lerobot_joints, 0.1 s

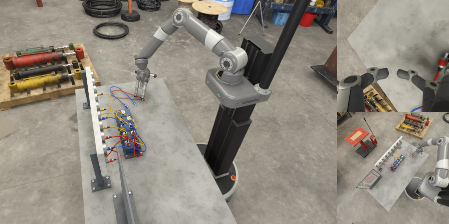R joints 67 69 24 86 -79 49 -65, 390 -508 885, -19 -21 -96, 63 73 -28, 18, tips 0 -22 158, 30 129 153, 0 19 160, -30 124 157. Torso joints 968. Base. Camera 835 868 1989, -32 -65 -69, -93 37 8
{"j1.pos": 66.9, "j2.pos": 69.0, "j3.pos": 24.0, "j4.pos": 86.2, "j5.pos": -78.6, "j6.pos": 49.4, "j7.pos": -64.6, "grip.pos": 12, "thumb_x.pos": 0.0, "thumb_y.pos": -21.9, "thumb_z.pos": 157.8, "index_x.pos": 30.3, "index_y.pos": 128.6, "index_z.pos": 153.1, "middle_x.pos": 0.0, "middle_y.pos": 19.5, "middle_z.pos": 159.8, "ring_x.pos": -30.3, "ring_y.pos": 124.4, "ring_z.pos": 156.9, "t1.pos": 968.5, "forward.pos": 0.0, "left.pos": 0.0, "turn_left.pos": 0.0}

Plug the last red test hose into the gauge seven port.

{"j1.pos": 66.4, "j2.pos": 69.1, "j3.pos": 22.7, "j4.pos": 86.2, "j5.pos": -79.8, "j6.pos": 49.0, "j7.pos": -63.1, "grip.pos": 12, "thumb_x.pos": 0.0, "thumb_y.pos": -22.3, "thumb_z.pos": 157.6, "index_x.pos": 30.3, "index_y.pos": 122.6, "index_z.pos": 159.1, "middle_x.pos": 0.0, "middle_y.pos": 19.5, "middle_z.pos": 159.6, "ring_x.pos": -30.3, "ring_y.pos": 124.4, "ring_z.pos": 156.9, "t1.pos": 968.1, "forward.pos": 0.0, "left.pos": 0.0, "turn_left.pos": 0.0}
